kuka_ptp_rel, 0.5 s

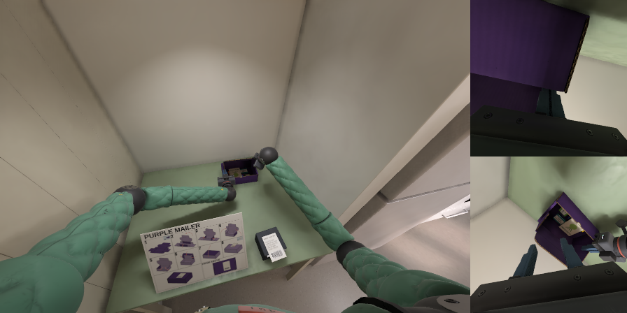R joints 22 26 -27 109 16 -78 -28, 823 -197 262, 64 6 -76, -68 50 -53, 46. L joints 56 18 -104 75 -30 -74 119, 900 7 104, 99 11 -12, -11 99 -1, 2. Torso joints 928. Base. Head -5 41. Camera 149 -8 914, 74 -6 -67, -8 -100 0

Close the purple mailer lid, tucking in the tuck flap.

R: PTP_REL {A1 9.99, A2 0.59, A3 -7.40, A4 -3.87, A5 7.30, A6 -7.96, A7 -14.72}
L: PTP_REL {A1 0.01, A2 0.05, A3 0.00, A4 0.09, A5 -0.01, A6 -0.04, A7 0.00}
L: GRIP(0.3)
